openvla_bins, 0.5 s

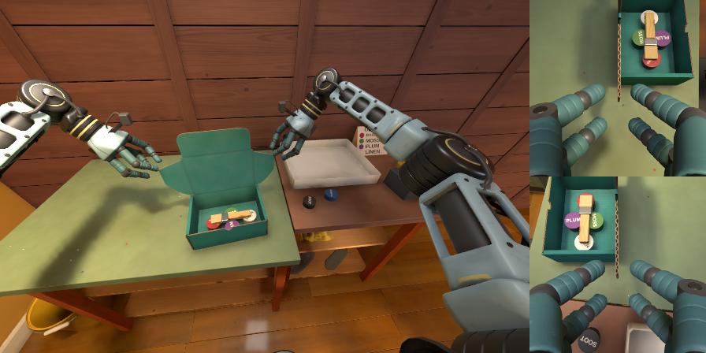R 46 -81 558, -56 71 43, -23 -63 74, 22, tips 19 -19 131, 19 19 131, -19 19 131, -19 -19 131. L -319 -27 493, 56 54 63, 22 63 -74, 22, tips 19 19 131, 19 -19 131, -19 -18 131, -19 19 131. Base. Head -13 40. Camera 510, 0 -76 -65

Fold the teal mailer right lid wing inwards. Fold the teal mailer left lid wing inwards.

113 148 140 128 128 128 44 128 130 128 128 126 128 128 126 128 128 130 128 144 144 146 128 128 128 45 128 126 128 128 130 128 128 130 128 128 126 128 128 128 128 128 128
